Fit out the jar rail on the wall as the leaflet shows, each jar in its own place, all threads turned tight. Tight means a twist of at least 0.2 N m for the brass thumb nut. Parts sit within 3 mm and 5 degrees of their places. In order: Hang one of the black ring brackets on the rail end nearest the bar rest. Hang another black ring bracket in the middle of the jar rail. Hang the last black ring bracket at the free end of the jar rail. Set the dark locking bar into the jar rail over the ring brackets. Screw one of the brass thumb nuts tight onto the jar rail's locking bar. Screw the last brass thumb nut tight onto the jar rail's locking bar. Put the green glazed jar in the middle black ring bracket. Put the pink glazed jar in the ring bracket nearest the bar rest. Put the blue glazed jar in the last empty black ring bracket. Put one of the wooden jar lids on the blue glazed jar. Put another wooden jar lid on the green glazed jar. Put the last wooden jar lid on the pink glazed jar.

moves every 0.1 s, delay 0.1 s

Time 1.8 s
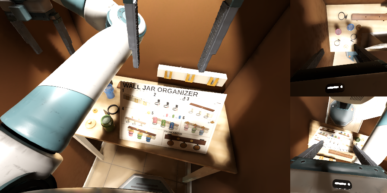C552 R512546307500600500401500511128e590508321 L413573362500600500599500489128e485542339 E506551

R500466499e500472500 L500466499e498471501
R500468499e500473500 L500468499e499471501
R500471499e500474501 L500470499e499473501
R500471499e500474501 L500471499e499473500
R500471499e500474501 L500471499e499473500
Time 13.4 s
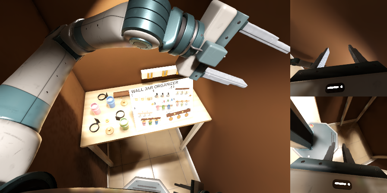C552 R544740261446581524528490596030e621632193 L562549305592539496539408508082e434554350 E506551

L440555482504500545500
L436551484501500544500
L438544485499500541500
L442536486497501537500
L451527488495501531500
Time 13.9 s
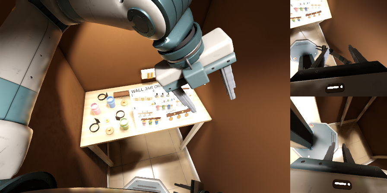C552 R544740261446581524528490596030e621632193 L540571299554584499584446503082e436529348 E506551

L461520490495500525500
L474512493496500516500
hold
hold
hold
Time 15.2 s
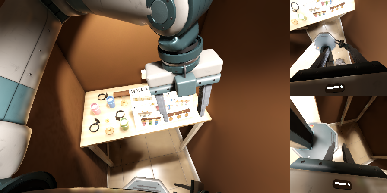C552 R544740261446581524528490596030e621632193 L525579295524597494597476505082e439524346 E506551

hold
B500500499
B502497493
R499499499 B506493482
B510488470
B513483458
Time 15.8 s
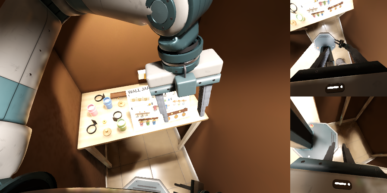C552 R545740262446581524528490596030e622632194 L526579295525597494597476505082e439524346 E506551

B516479447
B519476438
B521473431
B522471427
B522470425
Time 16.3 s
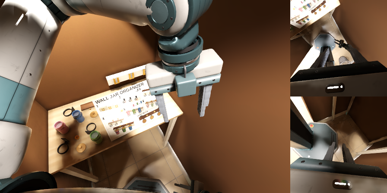C552 R545740261446581524528490596030e620632195 L526579295524597494597476505082e435524343 E506551

B521470426
B521471428
R499499499 B520473433
B518477440
B515481450
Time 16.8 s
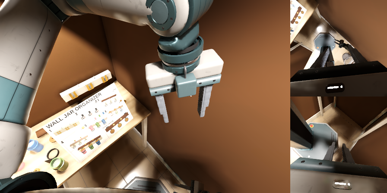C552 R544740261446581524528490596030e619632194 L525579295524597494597476505082e435523343 E506551

B512485461
B508489472
B504494485
hold
hold
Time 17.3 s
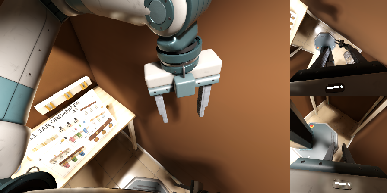C552 R543740261446581524528490596030e619632192 L525579295524597494597476505082e438523346 E506551

hold
L499500500
hold
hold
hold
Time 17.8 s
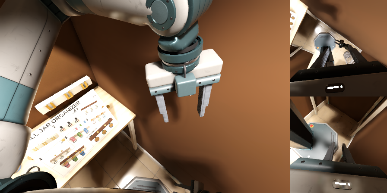C552 R544740261446581524528490596030e621632192 L525579295524597494597476505082e439524346 E506551

hold
hold
hold
hold
hold
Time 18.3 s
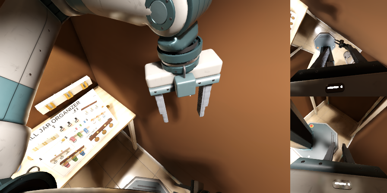C552 R544740261446581524528490596030e621632192 L525579295524597494597476505082e439524346 E506551

E508499
E532496
E565492
E596488
E616486
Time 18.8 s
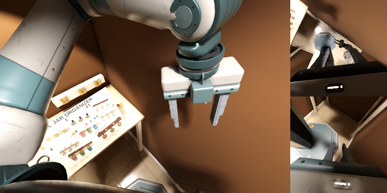C550 R549740253451581533543490590030e612633173 L535580290523597490596476489082e459524354 E516550

E618485
E603487
E571491
hold
hold
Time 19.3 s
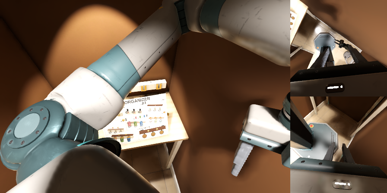C546 R552742224475581553583490555030e565634122 L560581262514597480577476441082e528525356 E547546

hold
hold
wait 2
L497498501499501500500
L492493503494503501500
L485487505487507502500
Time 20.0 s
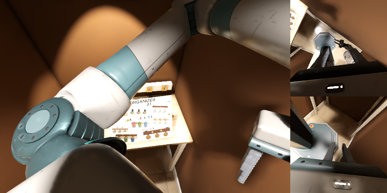C546 R552742222476581554585490552030e562634120 L561581260513597479575476438082e532525355 E548546

L477480509480512502500
L471475513474516501500
L466471517470520498500
L462469520468523494500
L461469525468523488500
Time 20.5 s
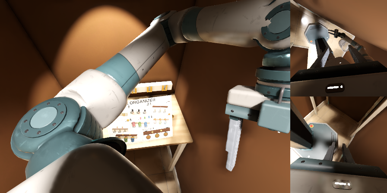C546 R552742222476581554585490552030e562634119 L551572264505585448562457435082e518541369 E548546

L460471529468522483500
L460477534469520478500
L460482539471517474500
L462490543474512471500
L463496546477508470500e398566497
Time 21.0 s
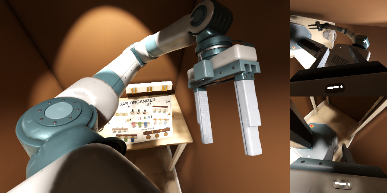C546 R552742222476581554585490552030e562634119 L537562277505555416528419449082e489572381 E548546

L465504546482503470500
L468510544487499472500
L470515541492497474500
L472519537497496477500
L473521534500495479500
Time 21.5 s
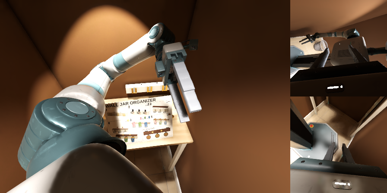C546 R553742222476581554585490552030e563634119 L524565295521530407491406468082e449594377 E548546

L473523531502494481500
L474525528505494484500
L474527526507494486500e442509469
L474529524508493487500e457525463
L472535526510491488500e468546453
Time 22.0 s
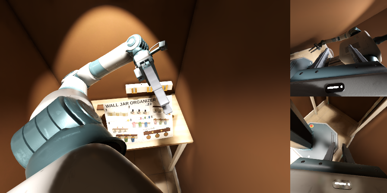C546 R553742222476581554585490552030e563634119 L514575308536527410471412462082e419598367 E548546

L470540528511489490500e470553445
L467547530512485493500e466551436
L464551531512482496500
L461554531512478499500
L459555530511476502500
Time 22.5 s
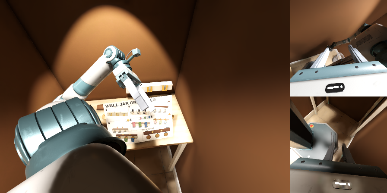C546 R553741222476581554585490552030e563634119 L502591320555533423469423444082e405617344 E548546

L457556529510473504500
L455556527509471506500
L453555526508470508500e474518407
L451554524508469509500e471504406
L448554522508469510500e475499406
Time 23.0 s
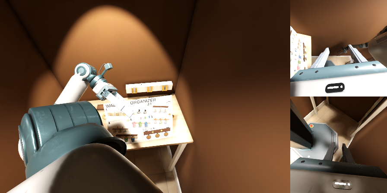C546 R553742222476581554585490552030e563634120 L485613332577544454497430428082e392629310 E548546

L445553521508468511500
L443552518507469512500
L441550516507469513500
L439550514506470514500
L437549512505471515500
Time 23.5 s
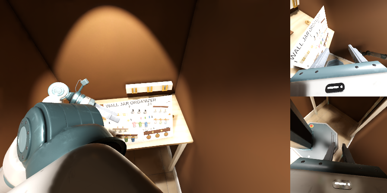C546 R553742222476581554585490552030e563634120 L464634341581558494537440429082e386630275 E548546

L436549509504473516500e521505438
L435548506503475516500e526508447
L435548504502477517500e525507454
L434547503501478518500e520503460
L433547502500479518500
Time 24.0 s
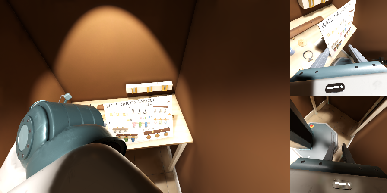C546 R553742222476581554585490552030e563634120 L438652345564573523571456445082e393631251 E548546

L432546501499480518500
L432545500498481518500
L432544499497481518500
L432543498496481517500e510503488
L431542497496482517500e510504493
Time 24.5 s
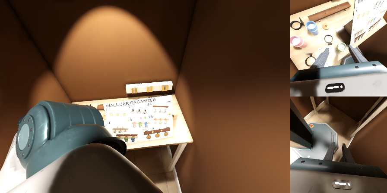C546 R553742222476581554585490552030e563634120 L411670345537586536591475467082e398630240 E548546

L432541497496482516500
L433540496495482515500
L438538496495483514500
L443534495496485512500
L452529496497487510500
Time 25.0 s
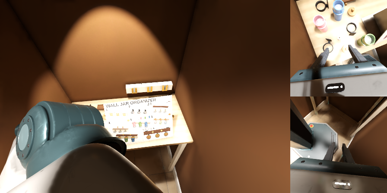C546 R553742222476581554585490552030e563634120 L384686344510593536599493490082e400632239 E548546

L461523496497488507500
L474516497498491505500
L486509498
hold
hold
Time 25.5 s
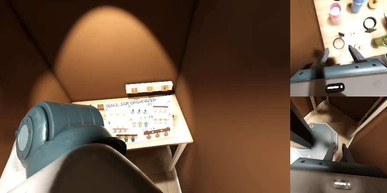C546 R553742222476581554585490552030e563634120 L372693343499594534600500503082e401633240 E548546

hold
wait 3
L502500501e503503501
L503500501
hold
hold
